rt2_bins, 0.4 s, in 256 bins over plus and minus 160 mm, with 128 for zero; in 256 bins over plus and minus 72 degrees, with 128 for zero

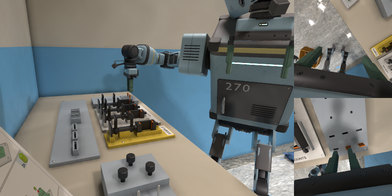R 129 -590 67, 0 0 -100, -63 -77 0, 26. L 432 -4 249, 0 0 -100, 0 -100 0, 110. Base. Camera 969 -13 300, -84 -47 -27, -49 87 2

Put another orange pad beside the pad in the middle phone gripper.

0 118 122 120 128 128 128 195 128 128 128 128 128 128 0 128 128 128
